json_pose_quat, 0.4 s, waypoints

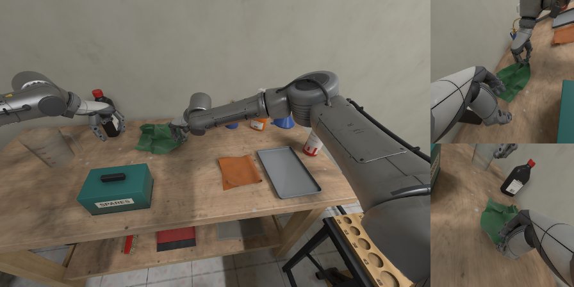R 738 60 219, 5 -2 -100, 60 80 2, 0, tips 18 46 132, 26 60 135, 6 59 134, -11 47 60. L 683 294 333, 0 -1 -100, -77 64 0, 50, tips 13 -18 134, 25 -84 135, 7 -84 136, -11 -44 72. Base. Head -8 42. Camera 140 -9 733, 73 -10 -67, -14 -99 0
{"right": {"position": [0.738, 0.060, 0.219], "rotation": [0.029, 0.318, 0.948, -0.002], "gripper": 0.000, "thumb": [0.018, 0.046, 0.132], "index": [0.026, 0.060, 0.135], "middle": [0.006, 0.059, 0.134], "ring": [-0.011, 0.047, 0.060]}, "left": {"position": [0.683, 0.294, 0.333], "rotation": [0.003, 0.425, -0.905, 0.001], "gripper": 0.050, "thumb": [0.013, -0.018, 0.134], "index": [0.025, -0.084, 0.135], "middle": [0.007, -0.084, 0.136], "ring": [-0.011, -0.044, 0.072]}, "base": [0.000, 0.000, 0.000], "head": [-0.138, 0.734]}

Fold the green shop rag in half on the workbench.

{"right": {"position": [0.710, 0.031, 0.225], "rotation": [0.007, 0.324, 0.946, -0.004], "thumb": [0.018, 0.053, 0.130], "index": [0.025, 0.054, 0.133], "middle": [0.007, 0.055, 0.132]}, "left": {"ring": [-0.011, -0.044, 0.071]}}
